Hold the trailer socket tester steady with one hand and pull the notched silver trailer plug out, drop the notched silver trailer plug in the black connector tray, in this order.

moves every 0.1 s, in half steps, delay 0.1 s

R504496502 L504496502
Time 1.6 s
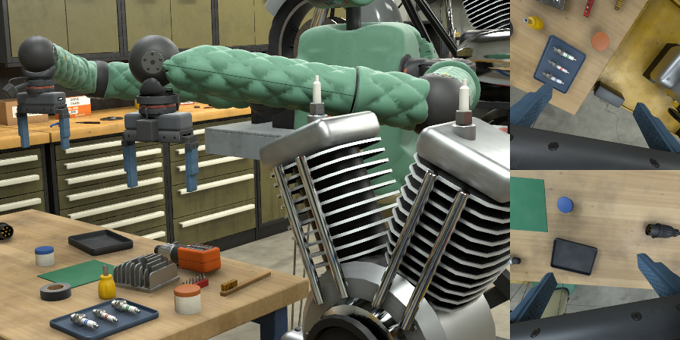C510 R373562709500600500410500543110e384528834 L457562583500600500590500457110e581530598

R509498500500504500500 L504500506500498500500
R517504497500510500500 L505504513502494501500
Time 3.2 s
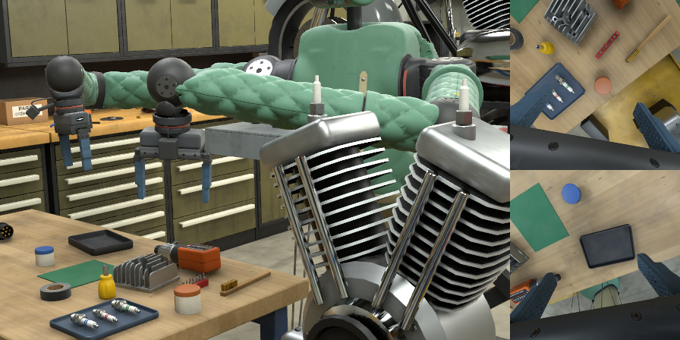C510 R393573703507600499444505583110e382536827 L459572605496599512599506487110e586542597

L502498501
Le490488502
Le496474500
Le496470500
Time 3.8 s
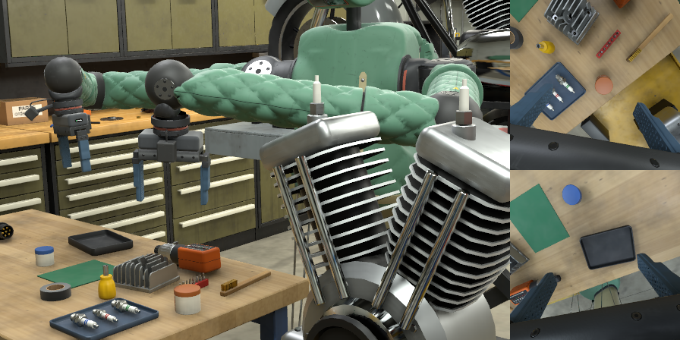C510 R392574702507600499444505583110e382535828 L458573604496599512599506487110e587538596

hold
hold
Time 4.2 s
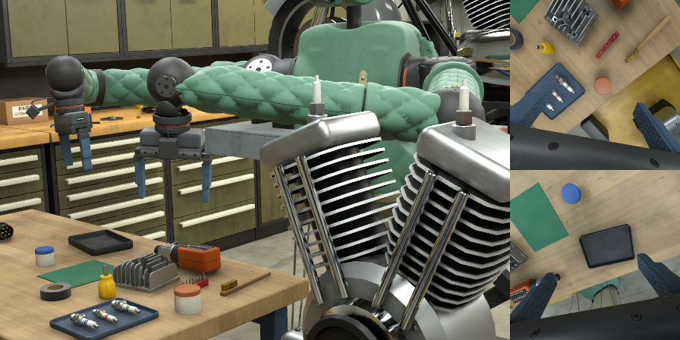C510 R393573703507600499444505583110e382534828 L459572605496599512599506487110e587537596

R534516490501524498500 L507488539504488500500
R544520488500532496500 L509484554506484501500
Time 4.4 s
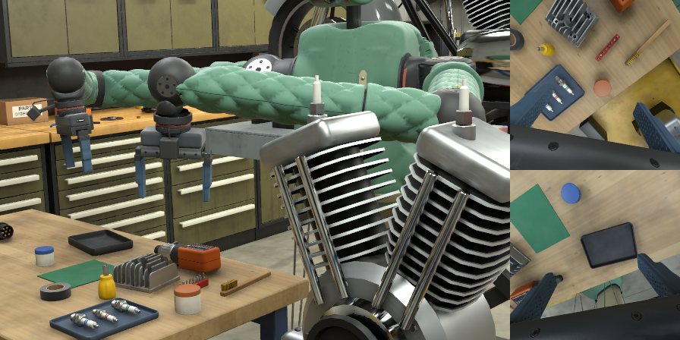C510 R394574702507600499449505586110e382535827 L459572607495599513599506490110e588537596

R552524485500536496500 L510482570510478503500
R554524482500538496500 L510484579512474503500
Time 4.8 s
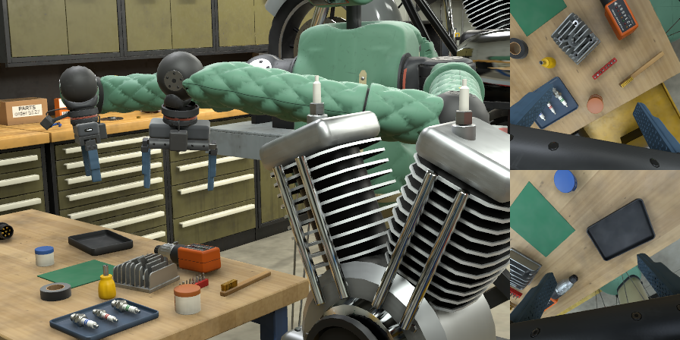C510 R404579698510599497471505596110e381540824 L461569620492598518600508505110e589539596

R554526482501540494500 L508498584513472502500
R552526481500540496462 L508504584513472502478
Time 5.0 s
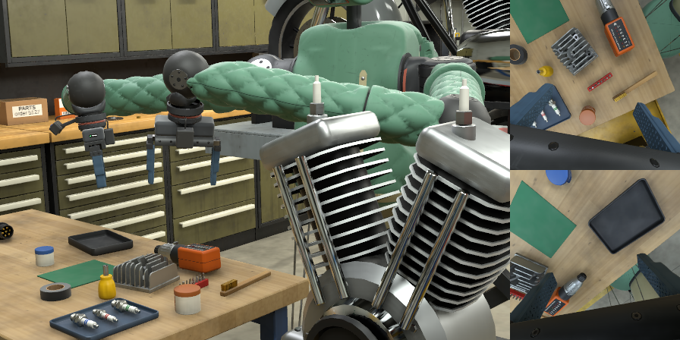C510 R409583696511599496485506599110e380543822 L462569628489597521599508515110e590540596

R554528482500538496500 L508514584513472502500
R553526484501538494500 L509524580512474503500
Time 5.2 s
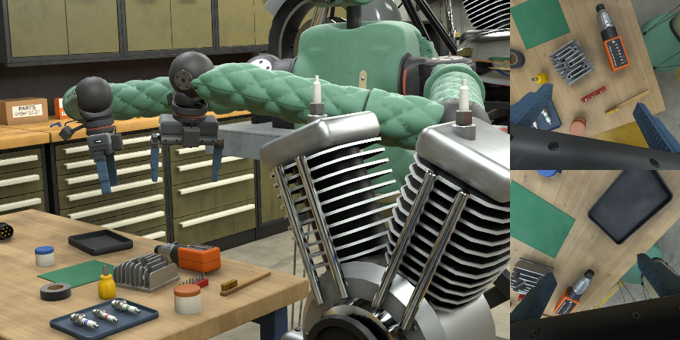C510 R414586694512599495500505600110e380546819 L462569637486596524596507525110e590542596

R554526482501540494500 L509534573512474503500
R552526481500540496500 L508546566514472503500
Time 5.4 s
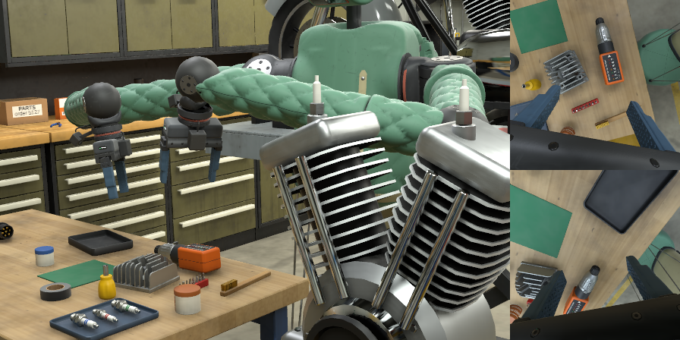C510 R419589692514599493514505599072e379549817 L463572645483595526593507535088e591546596

R554528482500540496500 L508558557514472503500
R552526481500538496500 L507564546512472503500
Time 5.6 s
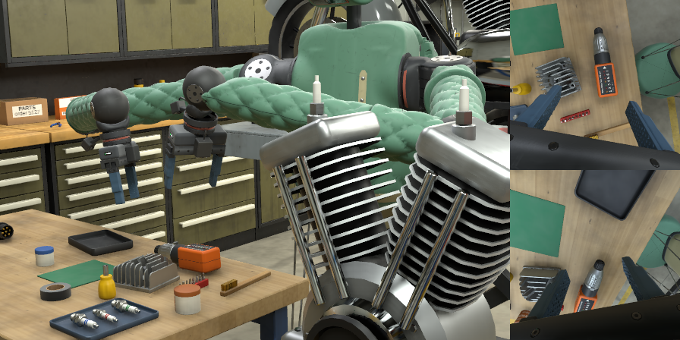C510 R425592690514599491528504596072e379553814 L463577652480594529589506544088e592550596

R554528482501540494500 L507570537512472503500
R554526482501538494500 L506570528513474502500
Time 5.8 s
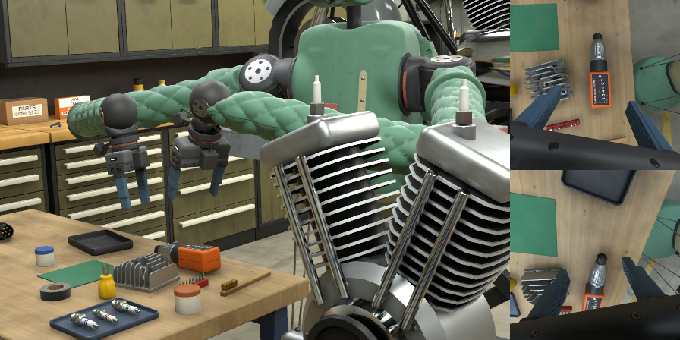C510 R430595688515598489541504591072e379557811 L464584657476592530584505553088e593556597

R551526483500538496500 L506568519511476501500
R546522483500536496500 L506556514508480502500
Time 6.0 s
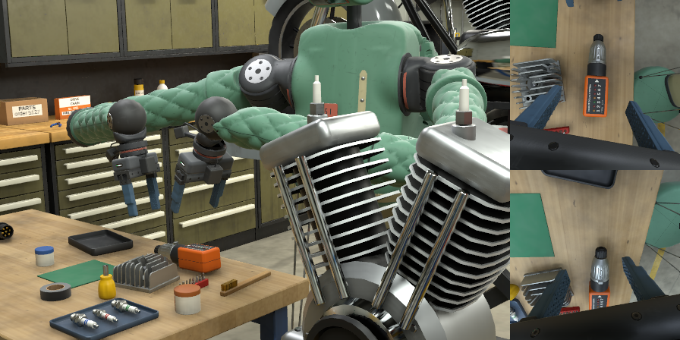C510 R435598686515598488554502584072e379561808 L464591660472591532579503561088e595562598

R537518487500528496500 L505540509505486503500
R529512492499518497500 L504526506504490502500
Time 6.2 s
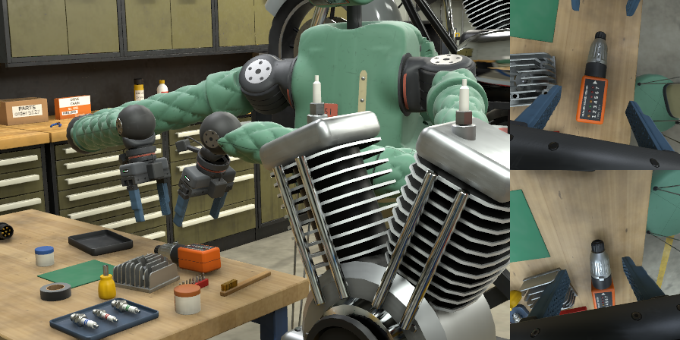C510 R439601684515598486565501576072e380566805 L464598661469590532574501567088e598567599

R515504496500510500500 L503510504
L503502504
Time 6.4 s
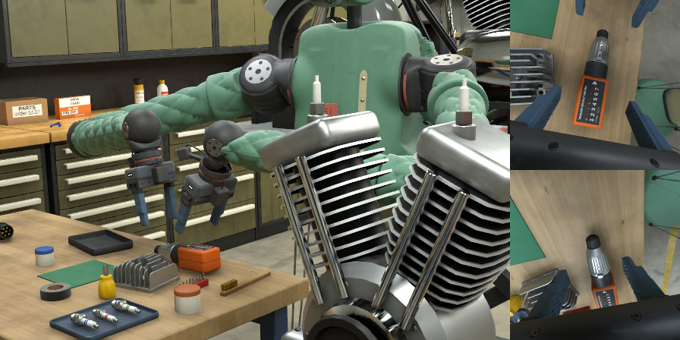C510 R442603683515598485570500571072e380568803 L464601662468589532571500570088e599570599

hold
hold
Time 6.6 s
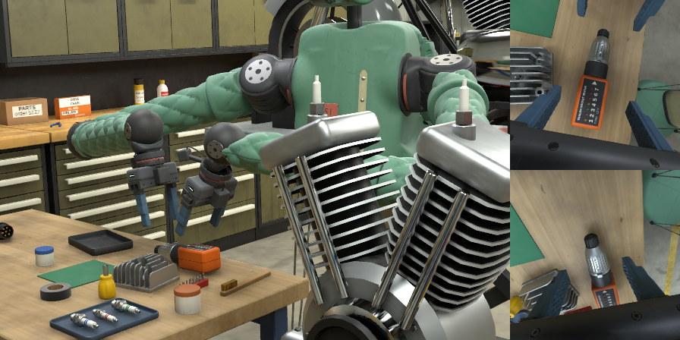C510 R443603683515598485571500570072e380569803 L464602662467589532571500571088e599570599

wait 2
R504496502 L504494500
R505494503
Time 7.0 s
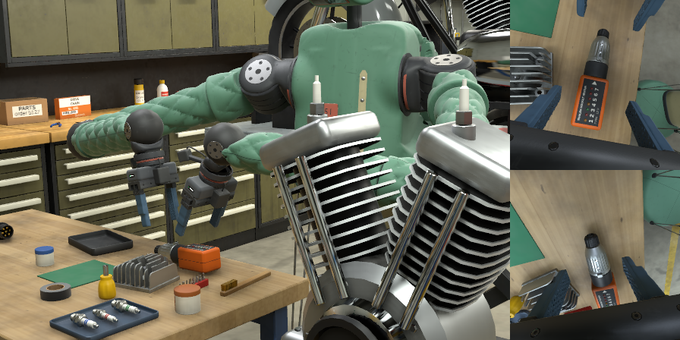C510 R443603683515598485571500570072e380569803 L464601662467589532571500571088e599570599

hold
L504496502
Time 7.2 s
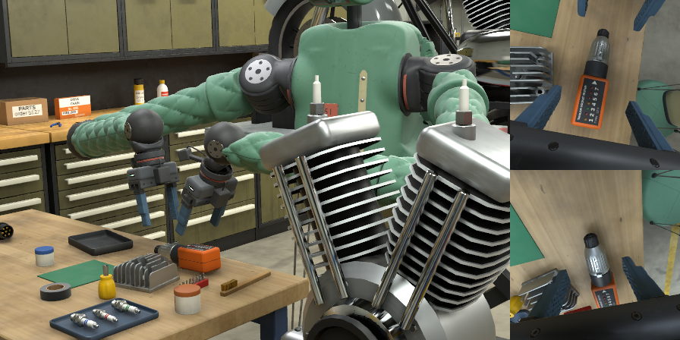C510 R443602683515598485571500570072e380569803 L465601662467589532571500571088e599570599

hold
hold
R499506502 L500506504
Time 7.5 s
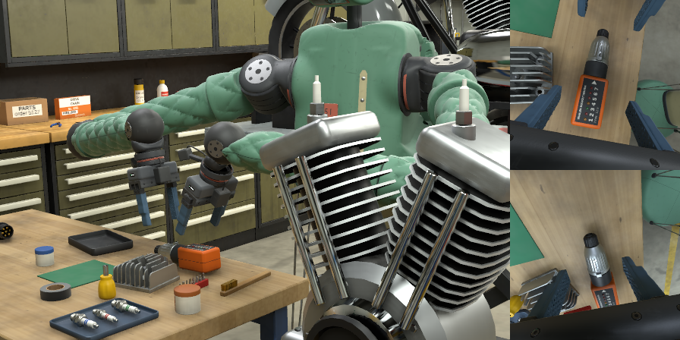C510 R443602683515598485571500570072e380569803 L465601662467589532571500571088e599570599

R498516504 L496518507
R494532508 L489534513502498501500
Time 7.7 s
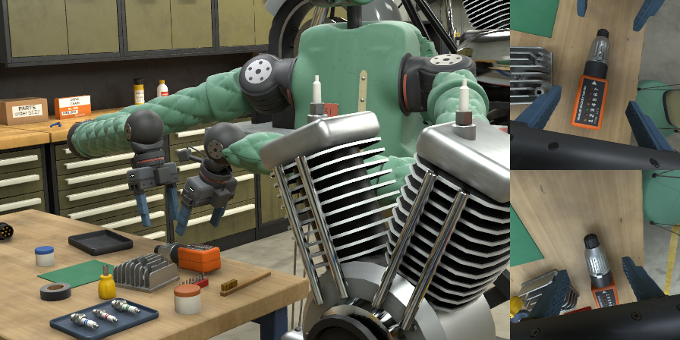C510 R443604683515598485571500570072e380569803 L464602662468589532571500571088e599570599

R491546509500498500474 L484544514502498501484
R491556509 L484556514
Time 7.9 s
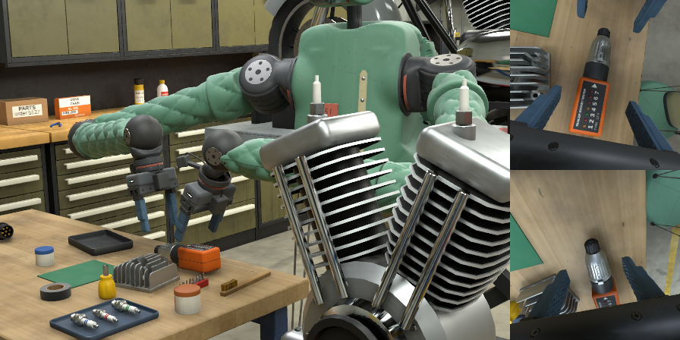C510 R442607684515598485571500570072e380569804 L463606663467589533570500571088e598572600

R495558506 L489560513
R500548504498500499500 L496552507e493524510
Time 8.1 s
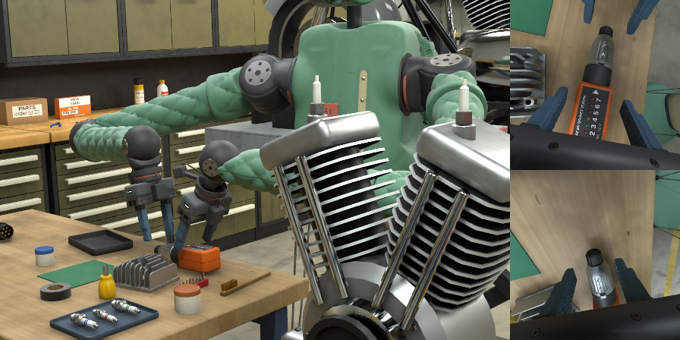C510 R441614684515598485570500571046e381569807 L461613665467589533570500571072e596576602

R504534502 L501538503
R504526502 L503528499
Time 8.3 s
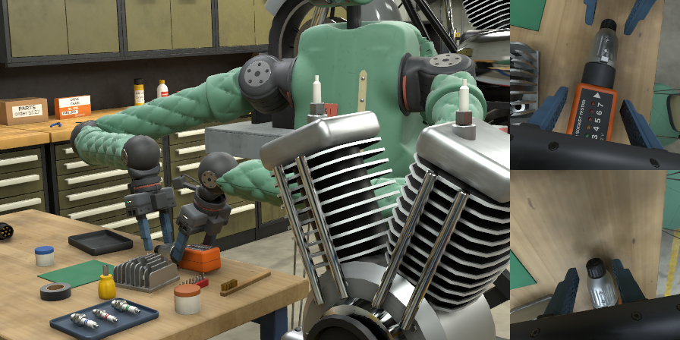C510 R441619685516598485570500571046e382570808 L460618665467588533570500571072e596578603

R502518501 L504520502
R502510501 L502510501
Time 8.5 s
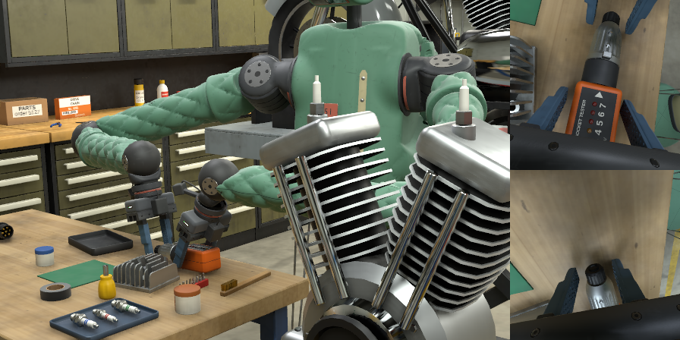C510 R441622685516597484570500571046e382570809 L461621665467588533570500571072e597580603

hold
hold
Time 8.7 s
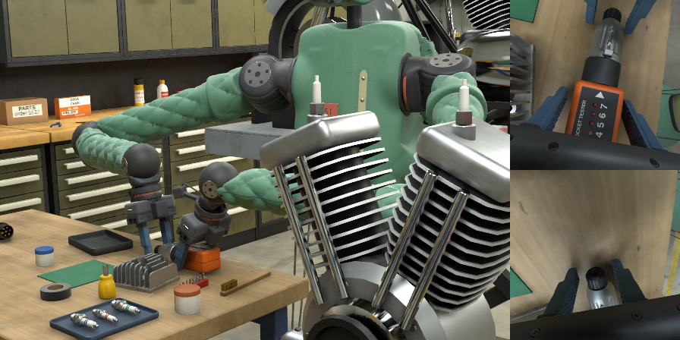C510 R441623685516597484570500571046e382571809 L461622665467588533570500571072e597581603

L504496502500500500460
L504496502500500500460
R502496501 L502496501500500500460
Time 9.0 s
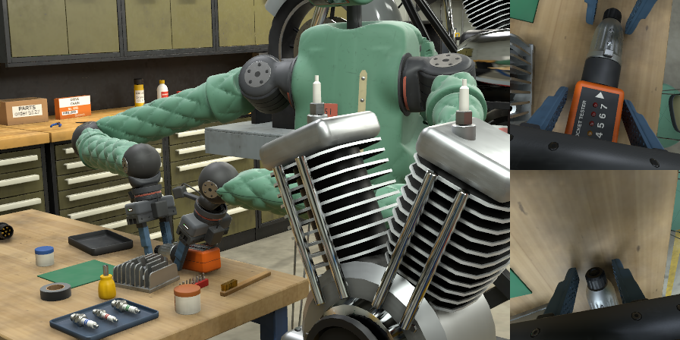C510 R441623685516597484570500571046e382571809 L461622665467589533570500571072e597581603

L502496501500500500460
L502498501500500500460
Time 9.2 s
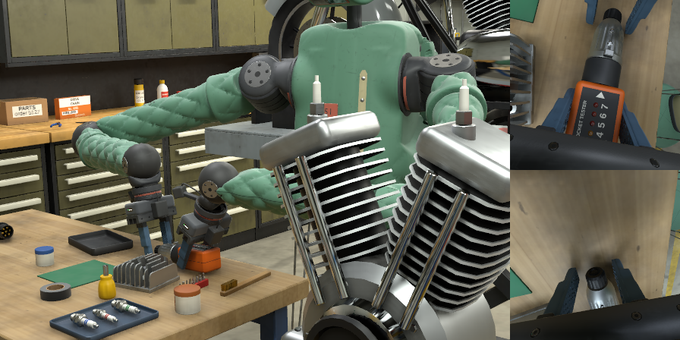C510 R441623685516597484570500571046e382571809 L461622665467589533570499571052e597581603

L502498501500500500490
R504496502500500500460 L502498501500500500490
R502498501500500500460 L502498501500500500490
R502498501500500500460
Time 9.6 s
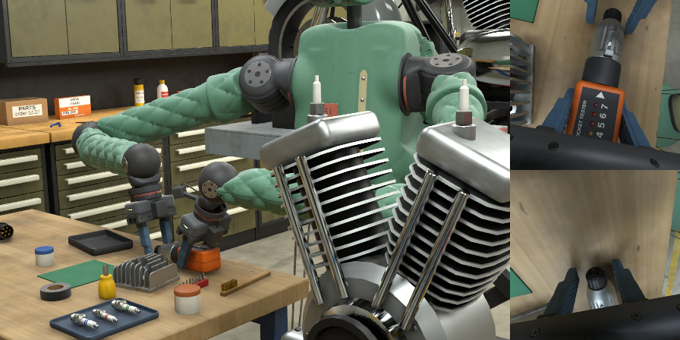C510 R441623685516597484570500571046e382571809 L461622665467589533570499571052e597581603

R502498501500500500460
R502496501500500500476
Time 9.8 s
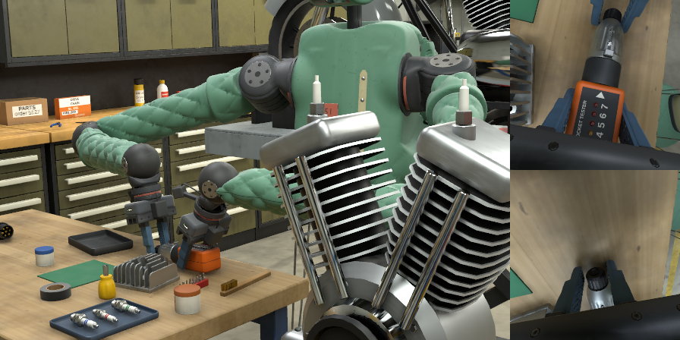C510 R441623685516597484570500571024e382571809 L460622665467589533570499571052e597581603

hold
hold
hold
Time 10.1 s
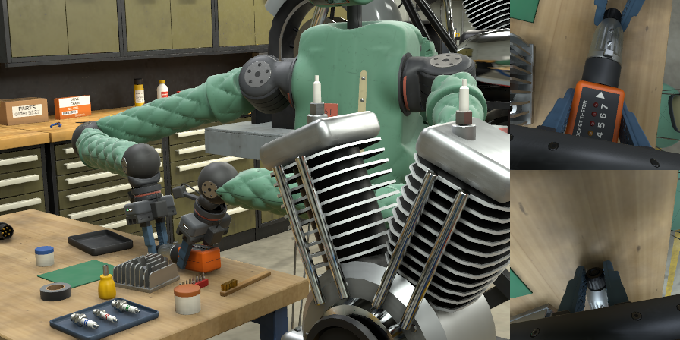C510 R441623685516597485570500571023e382571809 L460622665467588533570499571052e597581603

R497496501499496502500
R485496499499488502500
R485498508500494500500
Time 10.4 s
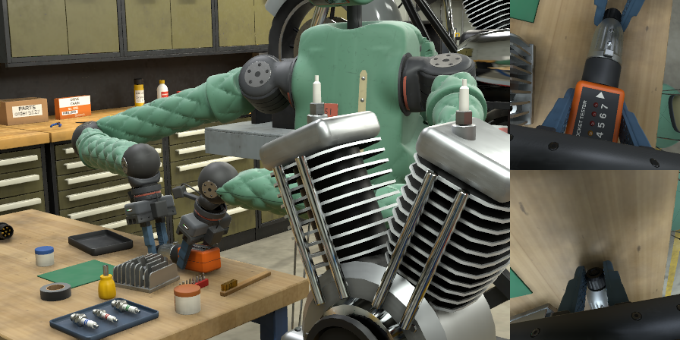C510 R440623685516598485569500572023e382570809 L460622665467588533570499572052e596581603

R502498523500516500500
R506498521
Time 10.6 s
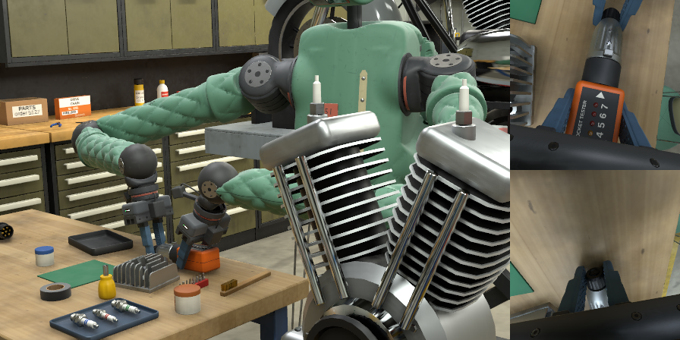C510 R439623685517597485567500574023e382570810 L460622666466588533569499572052e596581604

R488496501503492504500
R485496495
